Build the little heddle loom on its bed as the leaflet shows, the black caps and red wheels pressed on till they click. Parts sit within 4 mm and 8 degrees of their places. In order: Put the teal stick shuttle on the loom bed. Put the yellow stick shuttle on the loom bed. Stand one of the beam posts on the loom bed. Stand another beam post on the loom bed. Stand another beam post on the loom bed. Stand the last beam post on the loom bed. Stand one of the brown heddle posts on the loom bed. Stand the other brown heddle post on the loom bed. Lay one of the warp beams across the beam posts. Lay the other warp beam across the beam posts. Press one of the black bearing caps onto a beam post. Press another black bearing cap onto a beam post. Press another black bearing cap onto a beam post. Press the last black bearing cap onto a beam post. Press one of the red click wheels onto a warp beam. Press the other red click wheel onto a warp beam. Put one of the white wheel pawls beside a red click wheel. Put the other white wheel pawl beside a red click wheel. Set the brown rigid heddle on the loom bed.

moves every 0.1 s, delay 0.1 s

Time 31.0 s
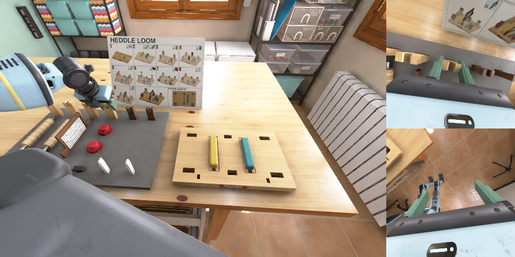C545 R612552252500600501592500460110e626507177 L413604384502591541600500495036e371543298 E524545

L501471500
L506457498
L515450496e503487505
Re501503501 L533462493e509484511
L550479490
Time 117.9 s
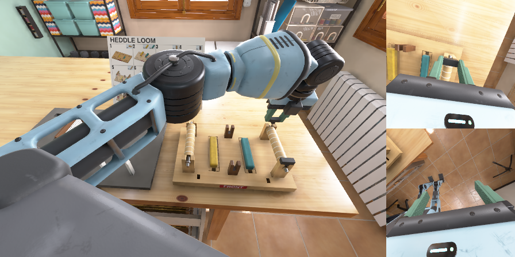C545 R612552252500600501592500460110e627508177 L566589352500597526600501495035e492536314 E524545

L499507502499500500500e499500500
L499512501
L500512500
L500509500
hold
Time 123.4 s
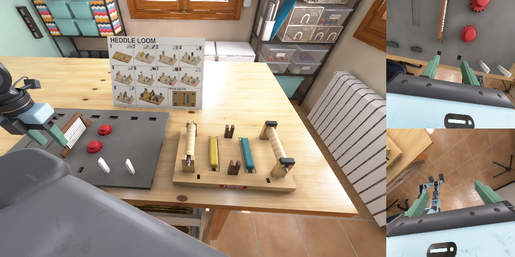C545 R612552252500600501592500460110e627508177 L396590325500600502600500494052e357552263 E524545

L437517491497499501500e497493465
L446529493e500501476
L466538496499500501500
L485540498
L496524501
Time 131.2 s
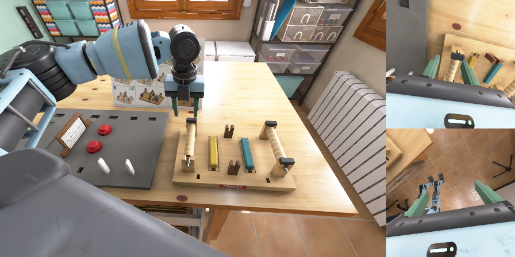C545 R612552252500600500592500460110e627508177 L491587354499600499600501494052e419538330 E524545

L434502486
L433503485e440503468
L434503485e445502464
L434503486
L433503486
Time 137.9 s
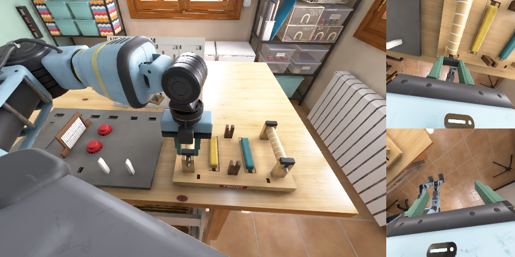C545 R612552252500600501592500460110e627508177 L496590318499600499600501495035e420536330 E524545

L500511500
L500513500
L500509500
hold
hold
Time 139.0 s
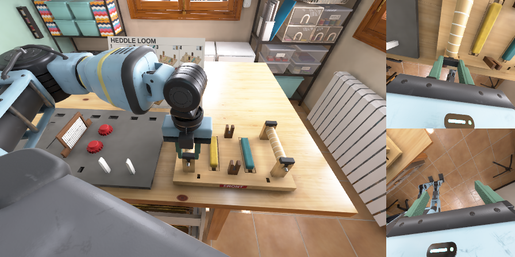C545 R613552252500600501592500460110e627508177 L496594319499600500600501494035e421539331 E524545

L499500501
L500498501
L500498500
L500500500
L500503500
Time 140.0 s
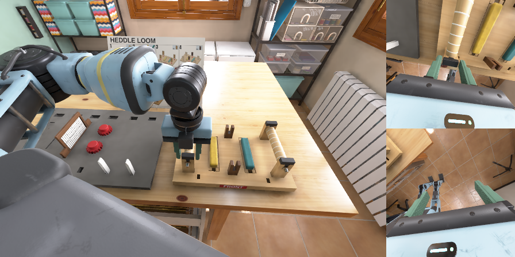C545 R612552252500600501592500460110e627508177 L496594318499600499600501494049e420539331 E524545

hold
L500494500
L499483500
L495477503501503501500
L488481508501509503500
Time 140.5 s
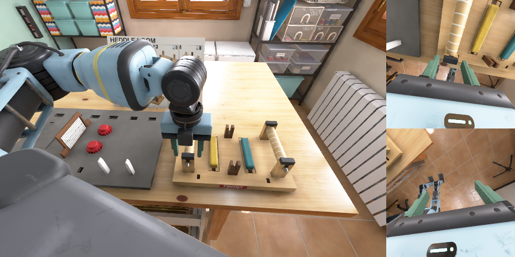C545 R612552252500600501592500460110e627508177 L496590318499600499600501493052e420537330 E524545

L479490514502517505497
L471500519503523507500e481498495
L466506522504527508500e478499493
L464507523505529509500e476501492
L464505522505529509500e475502490
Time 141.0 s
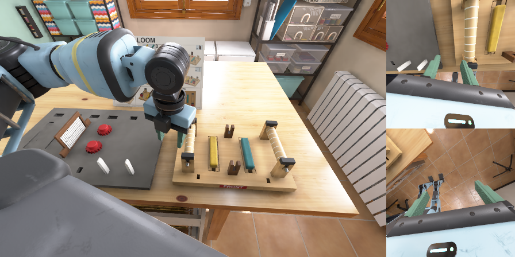C545 R612552252500600501592500460110e627508177 L482587327489599507589512457049e412535328 E524545

L463507521505529510500e474504489
L463506519504529511500e474503488
L462507517501529513500e476503488
L462506516500529514500
L462506514500529515500
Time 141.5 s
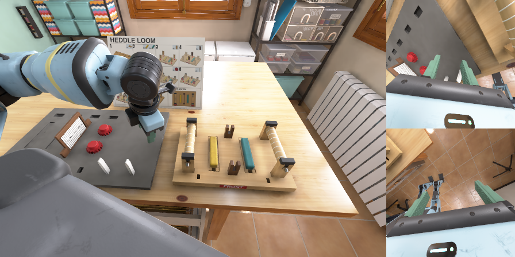C545 R612552252500600501592500460110e627508177 L462591337478595521550529419049e398537322 E524545

L461506512500529516500
L462506509500528516500
L462506507499528516500
L462506505498527517500
L461505504496527519500
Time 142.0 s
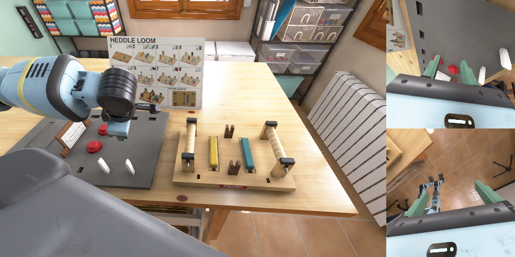C545 R612552252500600501592500460110e627508177 L441594343466588535492534406049e385540313 E524545

L461505502495525520500
L461506500495525521500
L461505498495525521500
L464504498495523520500
L468505497496520518500
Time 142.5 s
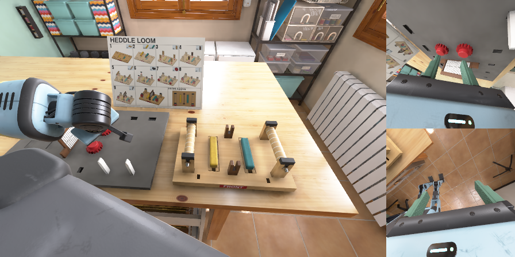C545 R612552252500600501592500460110e627508177 L420597343455577546441513420049e373544299 E524545

L476509498497515513500
L486516499498509508500
L494517500499504503500
hold
L500502500500500500500
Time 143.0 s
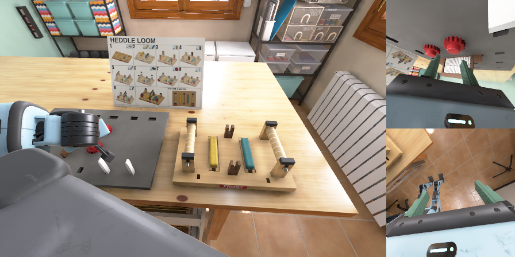C545 R612552252500600501592500460110e627508177 L411603342452571552426499433049e366547290 E524545

hold
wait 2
R500500500500501500500
R501500499500503501500
R502501498501506501500
R503502497501508502500
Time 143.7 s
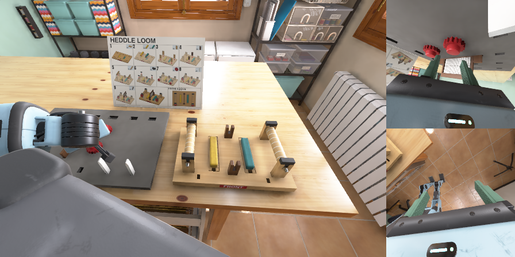C545 R613552252500600501590501457110e627508177 L411603342452571552426499433049e366547290 E524545

R504502497501510502500
R505502496500512503500
R505503496500514504500
R505504496501516504500
R505505496501518504500
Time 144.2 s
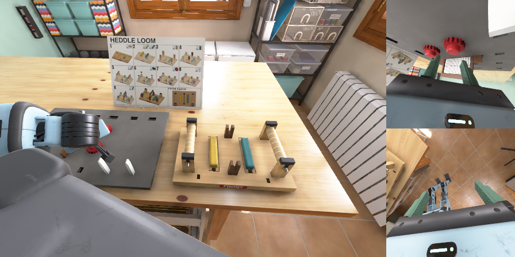C545 R615553250494600503579506438110e628513174 L411603342452571552426499433049e366547290 E524545

R504506495500519505500
R504507495499520506500
R504508496499522507500
R503508498499523508500
R502509498498524509500e503520496
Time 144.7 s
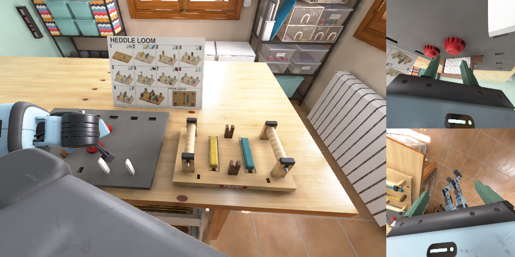C545 R617557247485599506549513414110e630523170 L411603342452571552426499433049e366547290 E524545

R501510499497524509500e503520497
R500511501496524509500e505525501
R499511503495525510500
R497513504493525510500e505526506
R495512506492524510500e505526507
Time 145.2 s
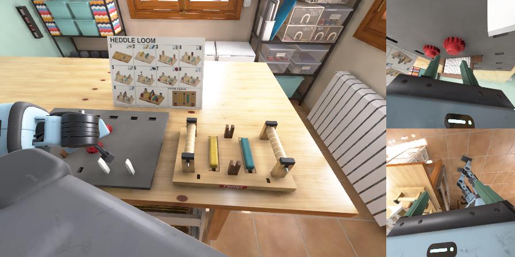C545 R617562248471595510502511401110e633536170 L411603342452571552426499433049e366547290 E524545

R492512509491524511500e505527511 Le500500499
R490512512491523512500e505529517
R489511517490523511500e505527522
R486518522487521513500e505532528
R482512530488518513500e504530536
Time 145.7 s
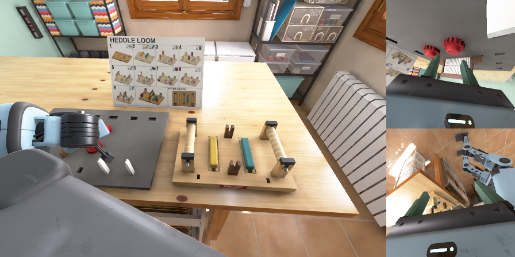C545 R612569254455589509460489409110e635550177 L411603341452571552426498433049e366546289 E524545

R478512537489514512500e502527544
R475513544491507510500e500523550
R473511548495501509500e498517554
R470509552498496507500e495511557
R468508551500492504500e492505557
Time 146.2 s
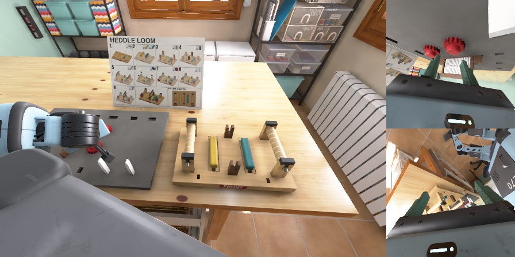C545 R600576276439579503452466420110e636564202 L411603342452571552426499433049e366546290 E524545

R465506552502490502500e488498557
R464507550503489500500e486493555
R463505547504489498500e483487552
R464506543504489496500e481484549
R465503540505489493500e478479547
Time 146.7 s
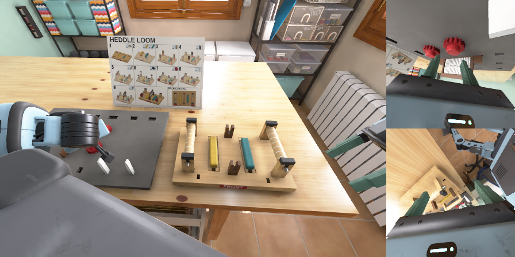C545 R580579303439579493468467411110e629562233 L411603342452571552426499433049e366547290 E524545

R467504537504489491500e476477544
R469502534504490490500e475474540
R473502530504491489500e474473535
R477501528505491488500e474473530
R481499526505492487500e473472526
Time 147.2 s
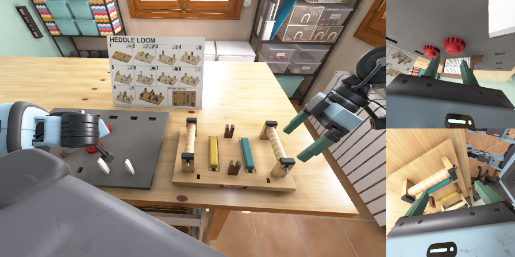C545 R564580321456589488482478404110e616549256 L411603342452571552426499433049e366547290 E524545

R484500523505494487500e474474522
R487496522505494488500e475474517
R491497519505495488500e476477516
R494496518505496488500e478479513
R496494516505496489500e479480511
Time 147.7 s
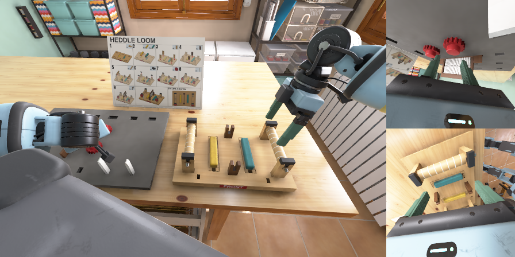C545 R556579333479598492489489401110e601535267 L411603342452571552426499433049e366547290 E524545

R497494514504496490500e481483508
R497493512504497491500e483485506
R499495510503498493500e486489505
R499495508503498494500e489490503
R500497505502499496500e493493502
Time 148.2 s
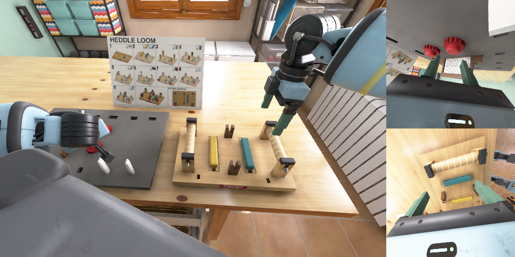C545 R555576340496600498494498400110e592527272 L411603342452571552426499433049e366547290 E524545

R500498503501499498500
hold
hold
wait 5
L500502500
L499513499
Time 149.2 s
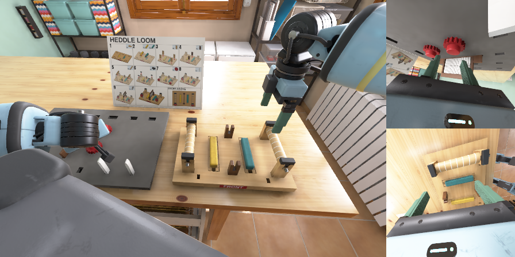C545 R555575341499600499495499400110e589525272 L411603342452571552426499433049e366547290 E524545

L499522499501501500460
L499517499501501500460
L500506500500500500460
R500499500 L500501500499500499464
L500501500
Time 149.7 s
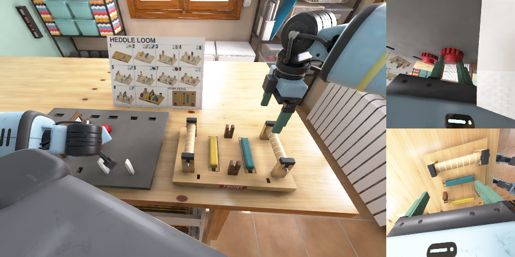C545 R555575341499600499495499400110e590525272 L411609342452570553425499434031e367547291 E524545

L500501500500500500500
L500499500
L500487500
L501471500500500499500
L506455500501499498500
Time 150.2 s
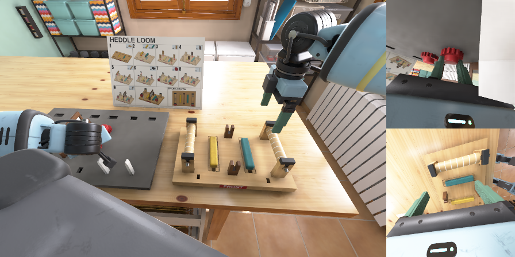C545 R555575341499600499495499400110e589525272 L411607341453571552425499434030e366547290 E524545

L513446502502497496500
L526451504504493492500
L540463506506490488500e521483536
L549479508508489485500e530480542
L554491509509488483500e535481542
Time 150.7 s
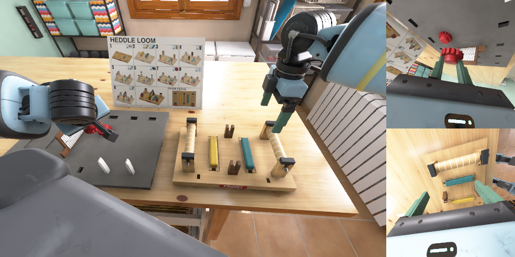C545 R555575341499600499495499400110e590525272 L422584343457573553432512428030e371543297 E524545

L554499508509487482500
L555499507509487481500
L555501506509488481500
L555501505510488482500
L554501503510487481500e544492525
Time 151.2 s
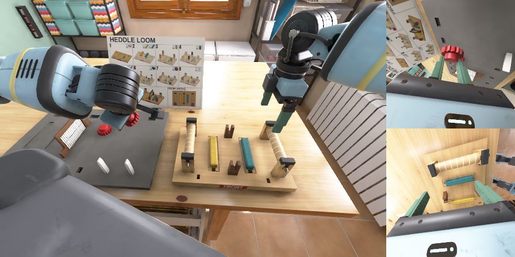C545 R555575341499600499495499400110e589525272 L450581347468576557460543419030e391535317 E524545

L554501502509487481500e545481520
L553500500508486480500e546480516
L553500498506486479500e544491514
L552501495504486478500e541500512
L551501493504486478500e540496509
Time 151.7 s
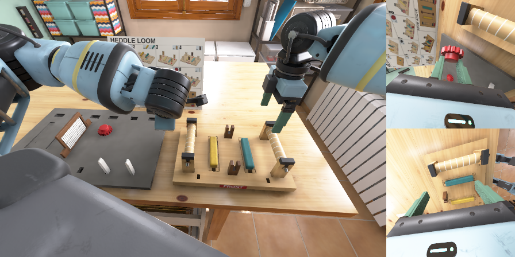C545 R555576341499600499495499400110e589525272 L480582348480576562500564423029e416529328 E524545

L550500491504486478500e540495506
L549500488503486478500e538503505
L548500484503485477500e538508504
R500503500500500500463 L547501482504485477500e540507502
R500516500 L545500480504485477500e541498498
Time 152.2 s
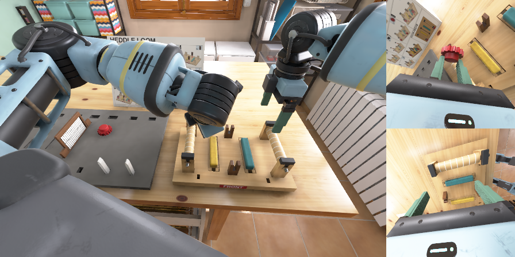C545 R555575341499600499495499400110e589525272 L506582343494577564546559434029e438530332 E524545

R500532499500500499460 L544500477503486477500e539499496
R500549499500500499460 L543500474501486477500e540497493
R499560499500501500460 L541501472499486477500e539497491
R500558499500501500460 L539500469498486477500e536503491
R500548499501500500460 L538500467497486476500e536510490
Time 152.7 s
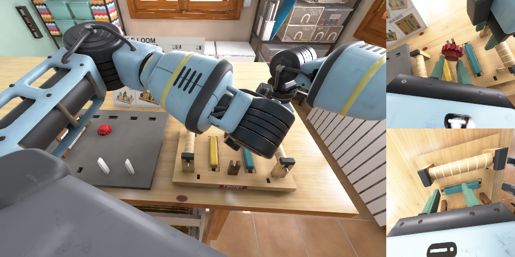C545 R555595341500600499494499400046e591534273 L530582330507574567582534454029e459529329 E524545

R499532499501499500469 L537501465496486476500e536503487
R500520499 L536501464496487477500e536502485
R500509501 L535499462497487477500e536497482
R500508500 L533501462497487477500e535497480
R500510500 L532505465497488478500e535507479
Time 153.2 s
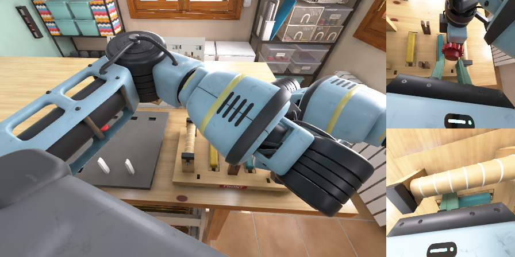C545 R555610341500600500495500400000e591542274 L550583311521571567597493477029e479531322 E524545

R500513500 L529512469497489480500e531517481
R500515500 L521528478497492486500e524525486
R500518500 L512538490498495491500
L506537505e503529500
L503526515
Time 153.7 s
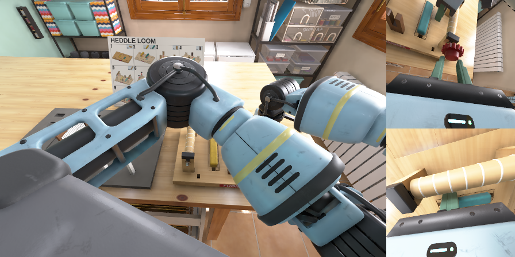C545 R555610342500600500494500400000e591542275 L563593297530566569593463495029e494540314 E524545

L501514513
L500505506
hold
hold
hold
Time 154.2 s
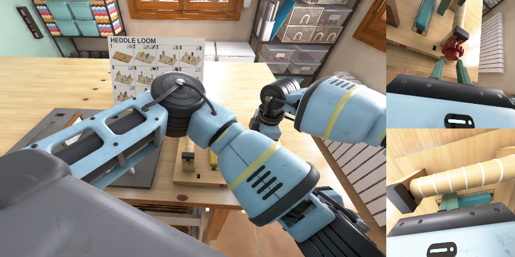C545 R555610341500600500494500400000e591542275 L563601301531566568593462495029e492546315 E524545

hold
L501499504
L501499505
hold
hold
L501500503
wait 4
L501501504
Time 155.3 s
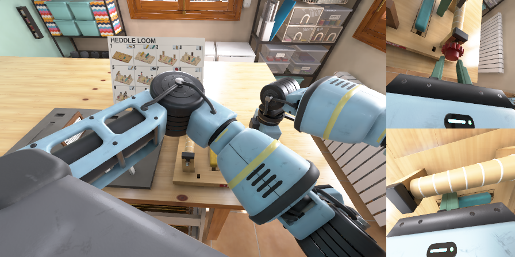C545 R555610341500600500494500400000e591542275 L563600301531566568593462495029e492545315 E524545

L503501510
L504502515501499500500
L501502514
L499501511
L499501511
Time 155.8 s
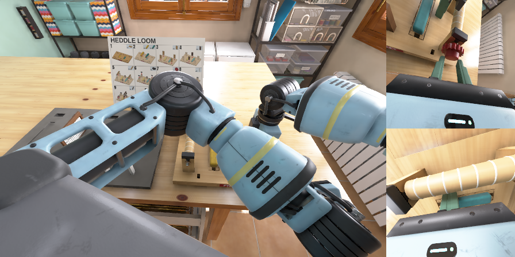C545 R555610342500600501494501400000e591542275 L564601304530566569593462495029e491546316 E524545

L501501513
L502501515
L501500516
L501499516
hold
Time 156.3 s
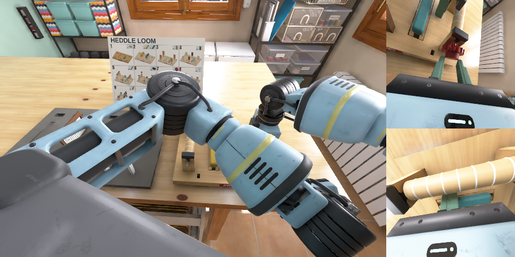C545 R555610342500600501494501400000e591542275 L564601305531567567593463495029e490546317 E524545

hold
hold
L500501505501499500500
L500501500500499500500
L500501497496501500500
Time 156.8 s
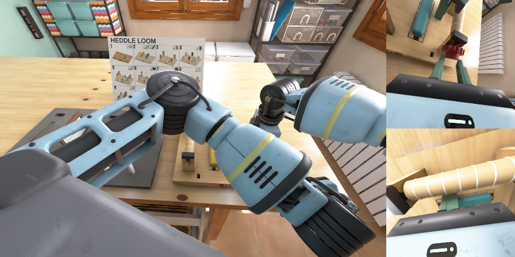C545 R555610342500600500494500400000e591542275 L564601306531566568593462495029e490546317 E524545

R500518500 L500501496492503500500e493498505
L499500497489505501500
L500500498489505501500
L500501499493503501500
hold
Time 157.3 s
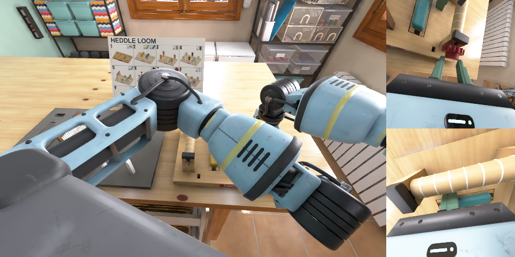C545 R555610341500600500494500400000e591542275 L564601303534576556593463495029e486546320 E524545

L501501502
hold
hold
hold
L501502503
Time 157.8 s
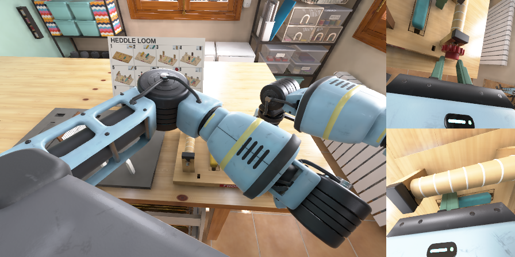C545 R555610342500600500494500400000e591542275 L564601303534576555593463495029e486546320 E524545

L501503503
hold
hold
hold
hold
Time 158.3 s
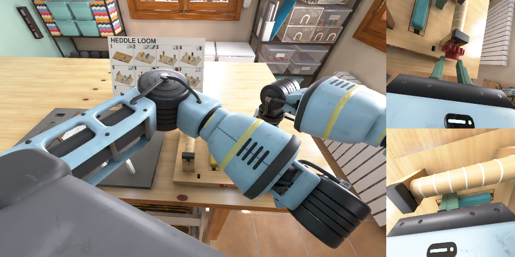C545 R555610342500600500494500400000e591542275 L564601303534576555593463495029e486546320 E524545

hold
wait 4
L501502505498500501500
L502502507497500501500
L501502508
L499503507
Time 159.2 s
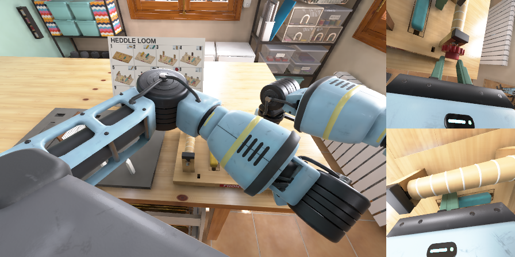C545 R555610342500600500494500400000e591542275 L564601304533577554593463496029e485546320 E524545

L500503505
L502504504
L501504504
hold
L500503505
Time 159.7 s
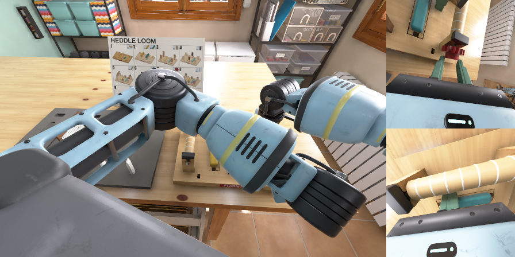C545 R555610342500600500494500400000e591542275 L564601305533577554593463495029e485546321 E524545

L500503506
hold
hold
hold
L501503507500499500508
L501503509
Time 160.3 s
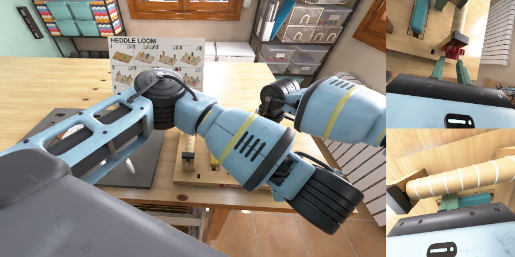C545 R555610342500600500494500400000e591542275 L564601305534577553593463495029e484546321 E524545

L501503511
L501504512
L501504511
hold
hold
